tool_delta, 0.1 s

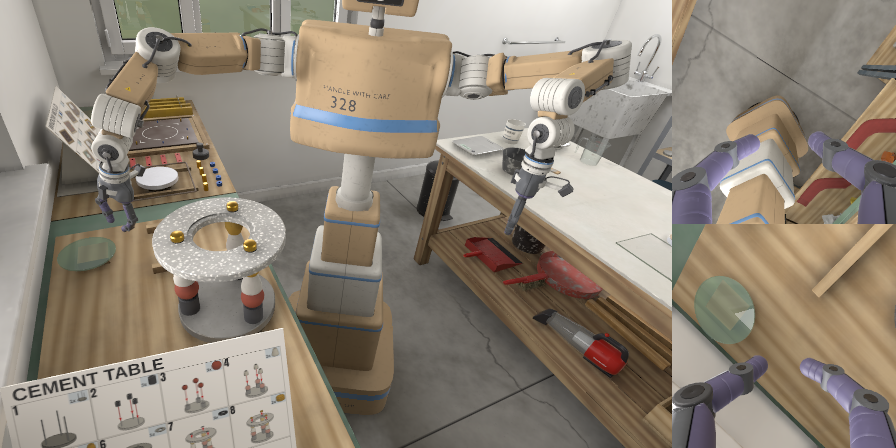R -495 632 816, -22 97 10, 88 24 -40, 27, tips 0 -22 146, 0 22 147. L 472 532 787, -1 100 0, -51 -1 -86, 42, tips 0 29 146, 0 -29 146. Base. Camera 1634, 5 59 81, 100 -8 0

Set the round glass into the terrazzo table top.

R512484532509495484500t500499500i500500500 L500500500500500500501t500500500i500500500 B500500500
